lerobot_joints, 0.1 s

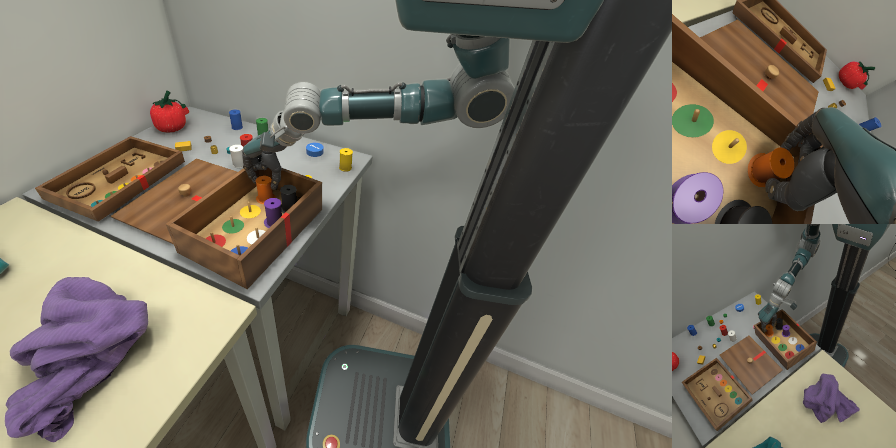R joints -24 12 -3 110 -7 -51 28, 361 -219 66, 0 -1 -100, 97 -25 0, 23, tips 15 21 124, 15 72 126, 7 45 63, -10 42 56, -22 42 50. Torso joints 902. Base. Camera 86 416 550, 12 -73 -67, -98 -18 3
{"j1.pos": -24.4, "j2.pos": 12.4, "j3.pos": -2.8, "j4.pos": 109.9, "j5.pos": -7.1, "j6.pos": -50.8, "j7.pos": 27.9, "grip.pos": 24, "thumb_x.pos": 14.7, "thumb_y.pos": 20.8, "thumb_z.pos": 124.4, "index_x.pos": 14.5, "index_y.pos": 71.7, "index_z.pos": 125.5, "middle_x.pos": 6.7, "middle_y.pos": 45.1, "middle_z.pos": 62.9, "ring_x.pos": -9.8, "ring_y.pos": 41.7, "ring_z.pos": 56.0, "little_x.pos": -22.0, "little_y.pos": 41.9, "little_z.pos": 50.4, "t1.pos": 901.7, "forward.pos": 0.0, "left.pos": 0.0, "turn_left.pos": 0.0}

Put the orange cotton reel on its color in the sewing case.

{"j1.pos": -24.5, "j2.pos": 12.5, "j3.pos": -2.8, "j4.pos": 110.1, "j5.pos": -7.0, "j6.pos": -50.9, "j7.pos": 27.9, "grip.pos": 28, "thumb_x.pos": 14.7, "thumb_y.pos": 17.4, "thumb_z.pos": 124.4, "index_x.pos": 14.6, "index_y.pos": 75.9, "index_z.pos": 125.5, "middle_x.pos": 6.7, "middle_y.pos": 44.1, "middle_z.pos": 69.9, "ring_x.pos": -9.8, "ring_y.pos": 40.7, "ring_z.pos": 60.0, "little_x.pos": -22.0, "little_y.pos": 40.9, "little_z.pos": 53.4, "t1.pos": 901.7, "forward.pos": -0.1, "left.pos": 0.2, "turn_left.pos": 0.0}
